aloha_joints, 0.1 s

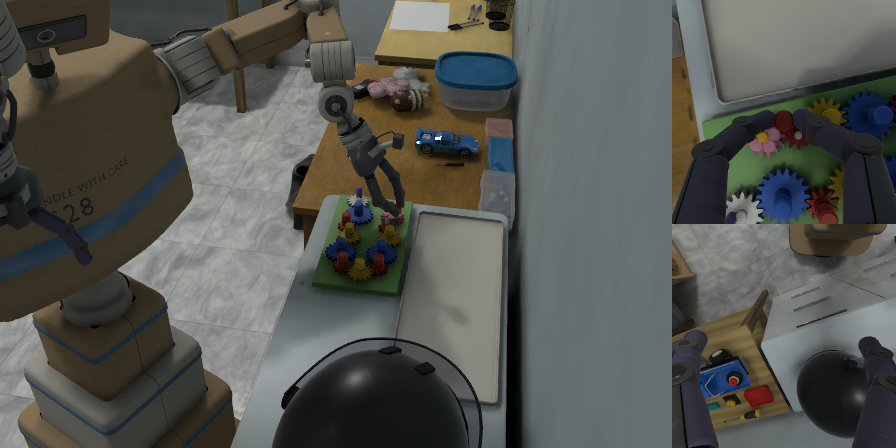R joints 167 11 -146 85 -85 72 37, 343 -276 357, 0 0 -100, 0 100 0, 126, tips 0 -74 146, 0 74 147. L joints 125 76 -123 133 -71 -25 -115, 392 432 70, 52 12 -85, 21 -98 -1, 13, tips 0 15 145, 0 -14 146. Torso joints 432. Base. Camera 921 -544 856, -45 66 -60, 83 56 0
[2.176, 1.323, -2.140, 2.318, -1.246, -0.434, -2.010, 0.10, 0.000, 0.015, 0.145, 0.000, -0.014, 0.146, 2.919, 0.197, -2.551, 1.480, -1.483, 1.264, 0.639, 1.00, 0.000, -0.074, 0.146, 0.000, 0.074, 0.147, 0.432, 0.000, 0.000, 0.000]

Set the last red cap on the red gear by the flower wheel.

[2.177, 1.420, -2.121, 2.359, -1.200, -0.395, -2.219, 0.00, 0.000, 0.006, 0.142, 0.000, -0.001, 0.141, 2.918, 0.197, -2.551, 1.479, -1.482, 1.262, 0.639, 1.00, 0.000, -0.074, 0.146, 0.000, 0.074, 0.147, 0.432, 0.000, 0.000, 0.000]
